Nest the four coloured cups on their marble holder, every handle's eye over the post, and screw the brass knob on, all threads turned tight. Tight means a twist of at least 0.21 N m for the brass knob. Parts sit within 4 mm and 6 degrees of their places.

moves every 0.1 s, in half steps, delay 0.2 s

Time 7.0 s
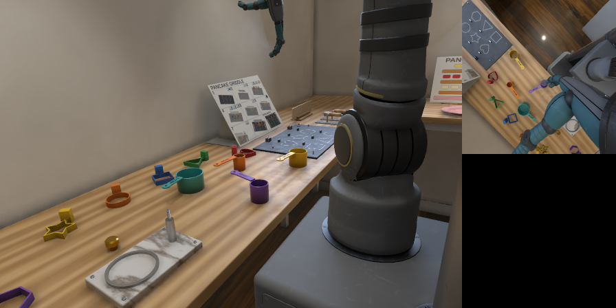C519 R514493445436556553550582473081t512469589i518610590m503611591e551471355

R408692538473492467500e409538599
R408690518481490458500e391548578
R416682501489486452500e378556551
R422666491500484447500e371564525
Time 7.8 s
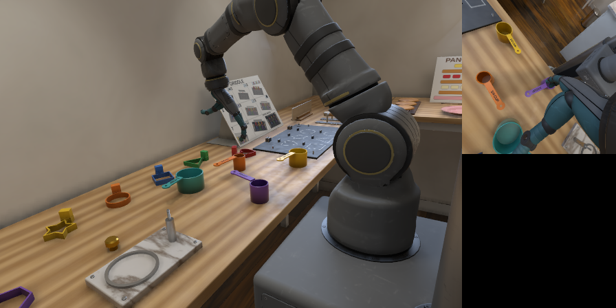C519 R489551456459587529578550461081t512469589i518610590m503611591e521485383

R441554475534472455500e410574429
R441534475535470461500e424572425
R441520475537470465500e441566422
R444506475536472472500e453560424
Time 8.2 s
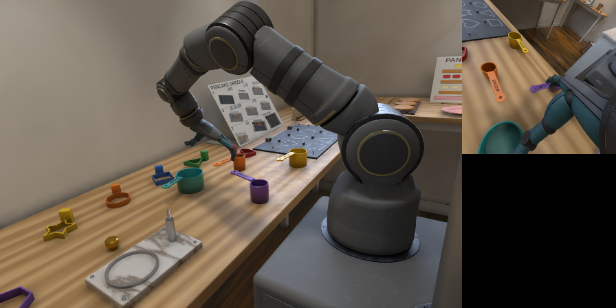C519 R478569451484591539595525481081t512469589i518610590m503611591e502498374

R445498476533474477500e465554431
R450494477529476482500e474546438
R457492477524480485500e482540448
R466492482520484490500e489528459
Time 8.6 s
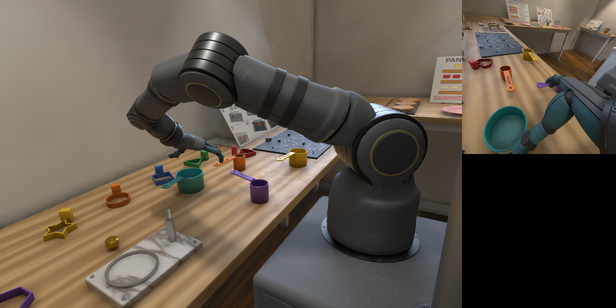C519 R469571448492583555600509501081t512469589i518610590m503611591e493508362

R477494487513490492500e493522472
R486496495508494496500
hold
hold
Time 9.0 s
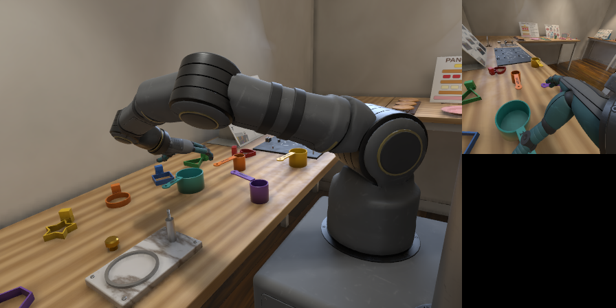C519 R462570444492576564599501511081t512469589i518610590m503611591e491513354

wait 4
R503498502
hold
hold
hold
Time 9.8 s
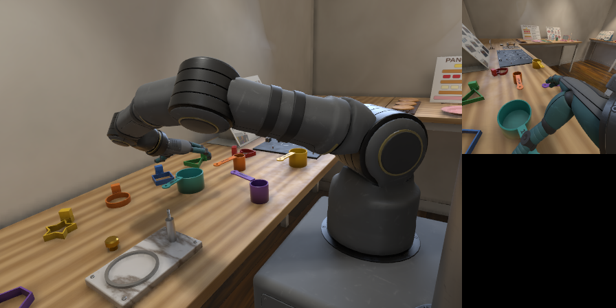C519 R461570444492575565599500513081t512469589i518610590m503611591e491514354

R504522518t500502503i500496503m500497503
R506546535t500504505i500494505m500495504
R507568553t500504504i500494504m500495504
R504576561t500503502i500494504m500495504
